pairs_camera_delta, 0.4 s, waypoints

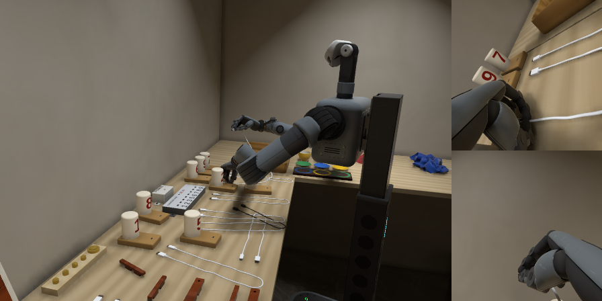R 53 -116 1762, -73 49 -48, -66 -69 30, 0, tips 18 41 123, 24 51 124, 6 55 125, -13 42 57. L 7 167 1705, -23 95 20, 50 29 -81, 0, tips 17 -38 108, 24 -50 109, 6 -44 71, -13 -40 64. Base. Camera 607, 3 -96 -26

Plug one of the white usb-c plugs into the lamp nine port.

R: position x=+0 y=+0 z=+0 thumb thumb_x=+3 thumb_y=+30 thumb_z=-16 index index_x=-1 index_y=-15 index_z=-8 middle middle_x=+0 middle_y=-17 middle_z=-9 ring ring_x=+0 ring_y=-1 ring_z=+0 | L: position x=+5 y=-1 z=+5 rotation rx=-0.1 ry=+0.0 rz=+0.0 thumb thumb_x=+1 thumb_y=-8 thumb_z=-4 index index_x=-1 index_y=+8 index_z=-5 middle middle_x=+0 middle_y=+0 middle_z=-5 ring ring_x=+0 ring_y=+0 ring_z=-4 | base forward=+0 left=+0 turn_left=+0.0
